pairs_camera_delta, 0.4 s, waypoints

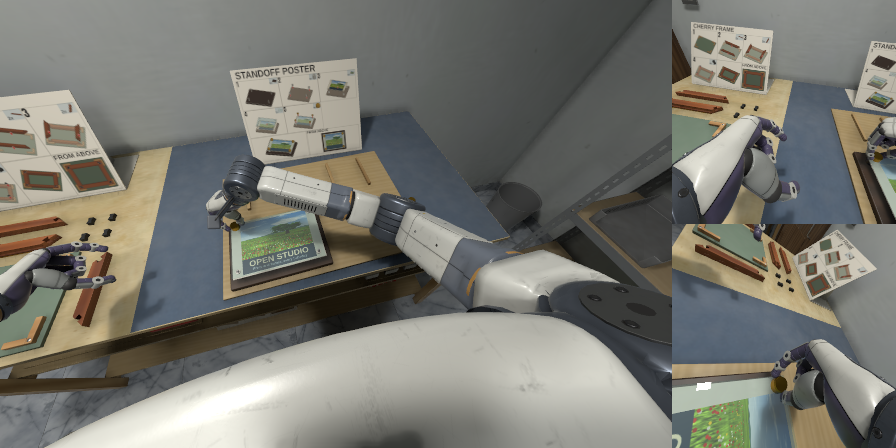R -284 1 623, 0 56 83, -95 -27 18, 2, tips 0 34 124, 30 57 125, 6 45 70, -10 42 61, -21 41 56. L -485 85 467, 48 8 87, 66 63 -42, 38, tips 11 -9 124, 21 -88 125, 5 -36 72, -9 -34 63, -20 -35 59. Base. Head -15 56. Camera 585, 0 -56 -83

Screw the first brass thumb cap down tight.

R: position x=+0 y=+0 z=-1 grip=-2 thumb thumb_x=+11 thumb_y=+6 thumb_z=+0 index index_x=-6 index_y=-6 index_z=-2 middle middle_x=+0 middle_y=+0 middle_z=-1 little little_x=+0 little_y=+0 little_z=-1 | L: position x=+1 y=+0 z=+1 rotation rx=-0.2 ry=+0.2 rz=+0.1 grip=-1 thumb thumb_x=+0 thumb_y=+0 thumb_z=+0 index index_x=+0 index_y=+0 index_z=+1 middle middle_x=+0 middle_y=+0 middle_z=+0 ring ring_x=+0 ring_y=+1 ring_z=+1 little little_x=+1 little_y=+0 little_z=+0 | base forward=+0 left=+1 turn_left=+0.0
